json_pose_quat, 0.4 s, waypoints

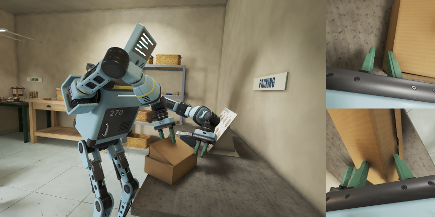R 475 4 121, 37 1 -93, -93 0 -37, 56. L 623 59 80, -3 -62 -79, -100 2 2, 25. Base. Camera 903 -655 391, -58 80 -12, 81 59 5
{"right": {"position": [0.475, 0.004, 0.121], "rotation": [0.136, -0.693, 0.695, -0.131], "gripper": 0.056}, "left": {"position": [0.623, 0.059, 0.080], "rotation": [0.239, 0.665, -0.672, 0.221], "gripper": 0.025}, "base": [0.000, 0.000, 0.000]}

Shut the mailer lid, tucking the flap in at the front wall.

{"right": {"position": [0.466, 0.005, 0.105], "rotation": [0.061, -0.703, 0.706, -0.057], "gripper": 0.054}, "left": {"position": [0.620, 0.057, 0.077], "rotation": [0.242, 0.666, -0.671, 0.220], "gripper": 0.026}}
